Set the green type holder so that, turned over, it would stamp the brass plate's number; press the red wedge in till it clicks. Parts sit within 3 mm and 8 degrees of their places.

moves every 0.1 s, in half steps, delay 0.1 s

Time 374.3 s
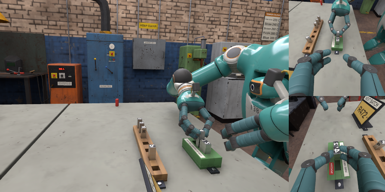C511 R539548369509560420401498488011t500486644i512514646m488514646e545536486 L548535330485564575598500520030t500524645i512477646m488477647e630499270

R502510499
R500510497
R500510497
R500510497
R499508498
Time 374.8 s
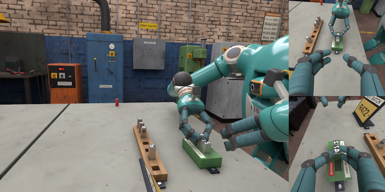C511 R539551368509560420401498488011t500486644i512514646m488514646e546537486 L548536330485564575598500520030t500524645i512477646m488477647e630499270

R499506498
hold
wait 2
R502502499t500508497i500493498m500493498
Rt500499500i500499500m500499500
R500502500t500498500i500501500m500501500
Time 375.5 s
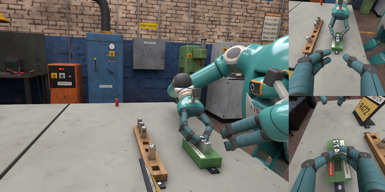C511 R539552368509560420401498488011t500486644i512514646m488514646e546538486 L548535330485564575598500520030t500524645i512477646m488477647e630499270

R499498498t500498500i500503500m500503500
R499486498t500499500
R500470500
R494456505501508502500
R486448508500518500500i500501500
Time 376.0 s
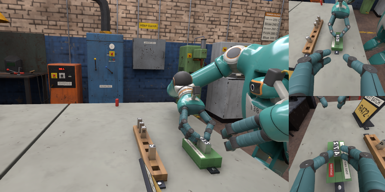C511 R539548368508560420401498489017t500483645i512517646m488517646e544536485 L548536330485564575598500520030t500524645i512477646m488477647e630499270

R478462511500526500500t500498500i500501500m500501500
R472482513502532499500i500502500
R469496515502536499500t500498501m500501500
R469498515500538500500t500498501m500501500
R469500512500538500500
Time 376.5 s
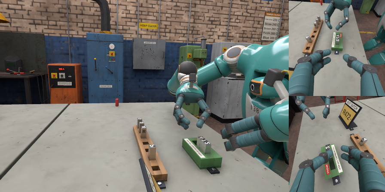C511 R532541371486560422401498517021t500481645i512519646m488518646e545536486 L548536330485564575598500520030t500524645i512477646m488477647e630499270

R469500512502538499500
R469500512502536499500
R469500512500536500500
R468500513500536500500
R469500512502536499500e498508477
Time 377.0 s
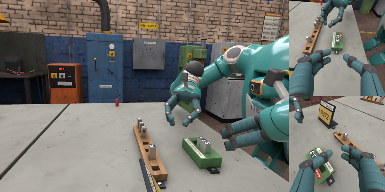C511 R523541375462560430412499547022t500480646i512519646m488519646e546540482 L548536330485564575598500520030t500524645i512477646m488477647e630499270

R469500512502538499500e494506472
R469500512502538499500
R468502513502536499500
R467500512500536500500
R468500511500536500500
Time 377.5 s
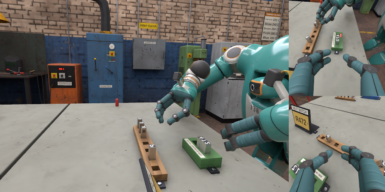C511 R514541379441562448433500574022t500480646i512519646m488519646e545542475 L548536330485564575598500520030t500524645i512477646m488477647e629499270

R468500511503536500500
R467500512503538500500e492494461
R467500512502538499500e492492461
R468502511502536499500e495496462
R471508511502534499500e497498465
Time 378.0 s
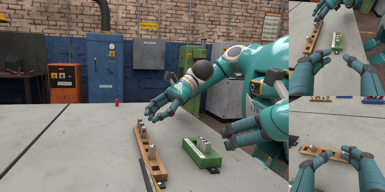C511 R505541383427562472463499593022t500480646i512519646m488519646e544542464 L548535330485564575598500520030t500524645i512477646m488477647e630499270

R477514509500526500500
R485520506500516500500
R494516502
R500504500500502500500
R500500500
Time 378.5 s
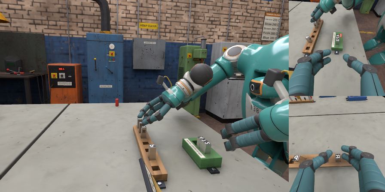C511 R499544385423563487483499598022t500480646i512519646m488519646e545543459 L548536330485564575598500520030t500524645i512477646m488477647e630499270

hold
hold
hold
R501510502
R505520504
R504528502
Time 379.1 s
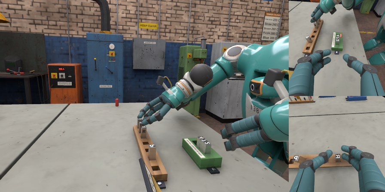C511 R499545385423563487483499599022t500480646i512519646m488519646e545543459 L548535330485564575598500520030t500524645i512477646m488477647e630499270

R501528502
R500528500e521524502
R500522500e523526498
R500512500
hold
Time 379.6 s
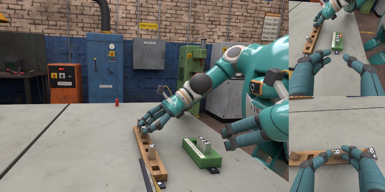C511 R500552386423563487483499599022t500480646i512519646m488519646e550548460 L548535330485564575598500520030t500524645i512477646m488477647e630499270

hold
hold
hold
hold
hold
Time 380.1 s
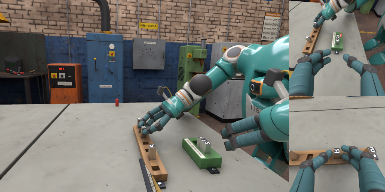C511 R500553386423563488483499599022t500480646i512519646m488519646e550549460 L548535330485564575598500520030t500524645i512477646m488477647e630499270

Rt500503500i500497500m500497500
Rt500505500i500496500m500496500
Rt500505500i500496500m500496500
Rt500504500i500495500m500496500
Rt500504498i500497499m500497499
Rt500511495i500492497m500492497
